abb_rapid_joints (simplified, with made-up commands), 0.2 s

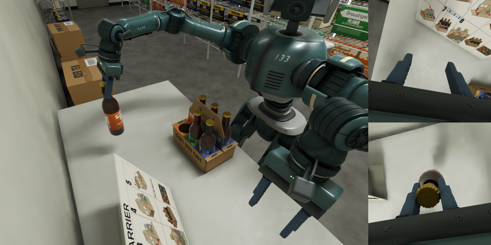R joints 111 24 -108 54 -77 78 27, 661 -216 1104, 30 1 -95, 2 -100 0, 31. L joints 125 66 -109 94 -85 86 33, 506 392 1121, 31 2 -95, 11 -99 2, 61. Torso joints 402. Base. Camera 743 464 1507, -39 -65 -65, -86 51 1
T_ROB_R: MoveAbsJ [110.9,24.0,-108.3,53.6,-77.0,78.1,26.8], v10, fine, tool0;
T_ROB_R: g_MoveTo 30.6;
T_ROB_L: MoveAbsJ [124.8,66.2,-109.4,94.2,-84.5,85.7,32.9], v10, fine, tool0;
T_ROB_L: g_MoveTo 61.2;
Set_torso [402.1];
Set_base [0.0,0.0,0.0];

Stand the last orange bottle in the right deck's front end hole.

T_ROB_R: MoveAbsJ [111.2,24.4,-108.3,54.4,-77.0,78.2,27.1], v20, fine, tool0;
T_ROB_R: g_MoveTo 20.0;
T_ROB_L: MoveAbsJ [124.8,66.3,-109.4,94.3,-84.5,85.7,33.0], v10, fine, tool0;
Set_base [0.0,-0.1,0.0];
